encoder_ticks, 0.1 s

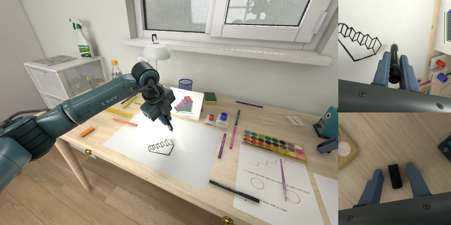R joints 45 65 -27 54 -98 83 -58, 498 -592 15, 32 21 -92, 58 -82 1, 40. L joints 77 19 -67 86 -112 86 107, 553 10 106, 28 -26 -92, 65 -66 38, 15. Torso joints 246. Base. Camera 117 0 441, 82 0 -57, 0 -100 0
2566,2785,1741,2658,935,2996,1387,40,2928,2259,1285,3023,779,3029,3260,15,246,0,0,2048

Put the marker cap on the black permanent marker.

2570,2783,1739,2656,932,2998,1387,0,2928,2259,1285,3023,779,3029,3260,0,246,0,0,2048
